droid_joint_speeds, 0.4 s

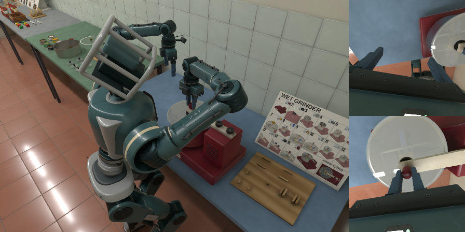R joints 121 12 -99 103 119 -81 71, 354 21 273, 1 1 -100, 26 -97 0, 23. L joints 134 57 -105 112 121 -103 45, 364 248 355, -1 1 -100, -18 -98 0, 110. Torso joints 326. Base. Camera -117 -727 952, 34 68 -65, 88 -48 -4

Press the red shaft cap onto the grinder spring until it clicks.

[-0.05, -0.01, -0.04, 0.04, -0.06, 0.06, 0.03, 1.00, 0.00, 0.00, 0.00, 0.00, 0.00, 0.00, 0.00, 0.00, 0.000, 0.000, 0.000, 0.000]
